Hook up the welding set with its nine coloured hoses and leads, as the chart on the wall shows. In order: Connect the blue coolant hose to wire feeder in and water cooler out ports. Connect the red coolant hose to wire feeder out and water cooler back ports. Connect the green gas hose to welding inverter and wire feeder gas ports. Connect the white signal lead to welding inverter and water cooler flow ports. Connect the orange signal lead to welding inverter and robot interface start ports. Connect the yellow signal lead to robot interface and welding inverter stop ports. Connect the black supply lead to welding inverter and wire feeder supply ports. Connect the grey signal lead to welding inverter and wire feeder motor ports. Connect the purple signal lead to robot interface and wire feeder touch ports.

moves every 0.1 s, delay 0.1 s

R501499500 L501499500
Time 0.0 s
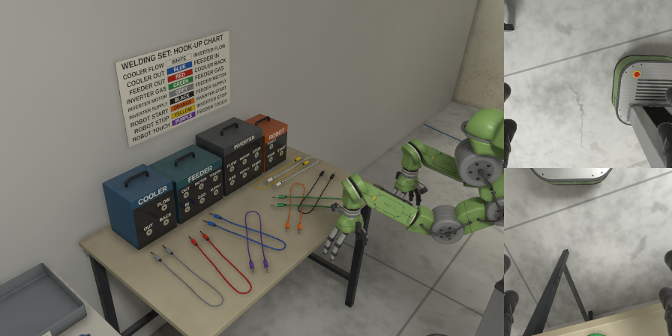C532 R652769605500600500415500448126t518426647i518574647m482574647r482426647e724721584 L586769546500600500585500553126t518574647i518426647m482426647r482574647e658727527

R501497500 L501497500
R502491500e500492500 L502491500e500492500
R502486499e501486500 L502486499e501486500
R502486499e501486500 L502485499e501486500
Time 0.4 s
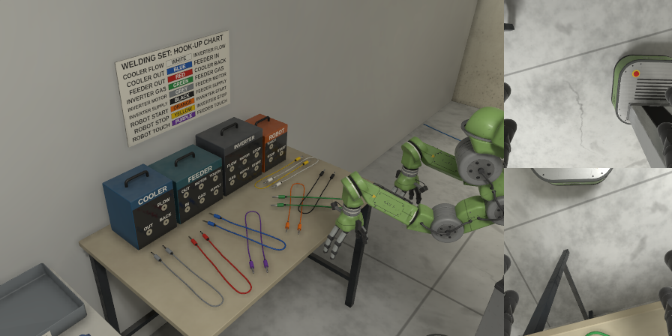C532 R652766605500600500415500448126t518426647i518574647m482574647r482426647e724720584 L586766546500600500585500553126t518574647i518426647m482426647r482574647e658726527

R502492500e500492500 L502492500e500491500
L501497500e500497500
Le500500500
hold
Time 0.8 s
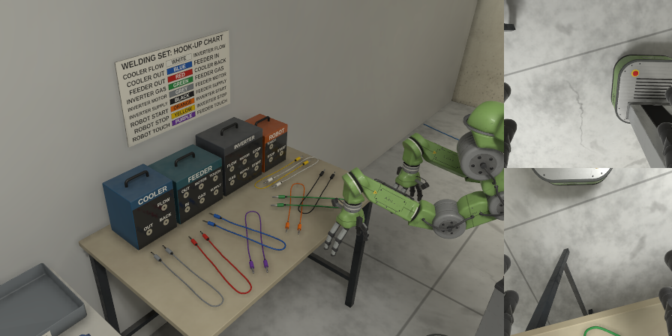C532 R652763605500600500415500447126t518426647i518574647m482574647r482426647e724716584 L586763546500600500585500553126t518574647i518426647m482426647r482574647e658722527

hold
hold
Re500499500 Le499504500
hold
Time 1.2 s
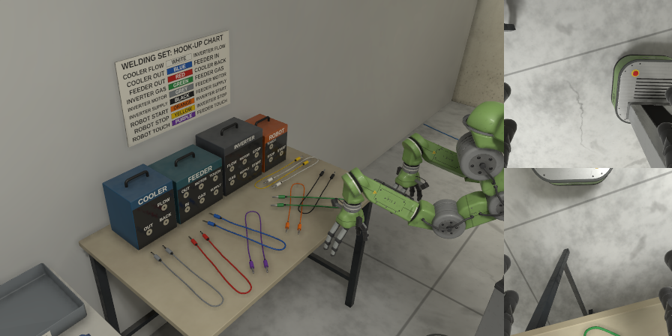C532 R652763605500600500415500448126t518426647i518574647m482574647r482426647e724716584 L586763546500600500585500553126t518574647i518426647m482426647r482574647e658722527

hold
hold
R501500499
hold
hold
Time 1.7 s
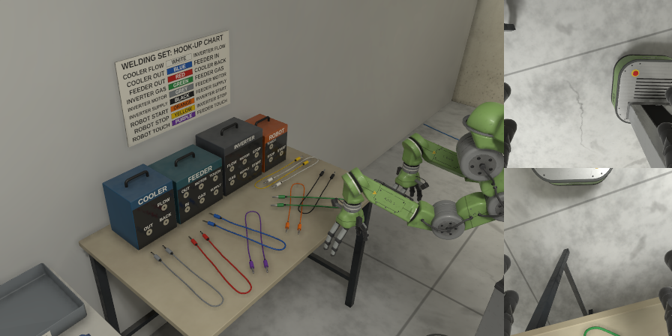C532 R652764605500600500415500448126t518426647i518574647m482574647r482426647e724715584 L586763546500600500585500553126t518574647i518426647m482426647r482574647e657723527

hold
B501501500
B505505502
B510511504
B515516506
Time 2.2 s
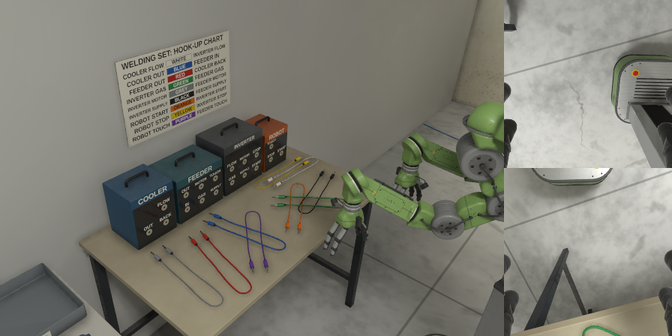C532 R650763605500600500415500447126t518426647i518574647m482574647r482426647e723716584 L585763546500600500585500553126t518574647i518426647m482426647r482574647e656723527

B519522508
B524527510
B529532512
B533536514
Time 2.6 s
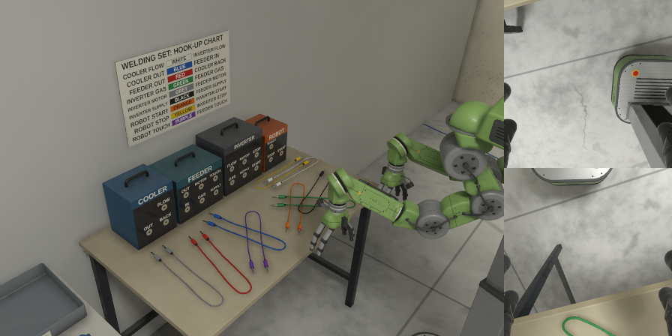C532 R635763605500600500416500445126t518426647i518574647m482574647r482426647e710716587 L571763545500600500583500555126t518574647i518426647m482426647r482574647e645723528

B536540516
B539543517
B542547517
B544550518
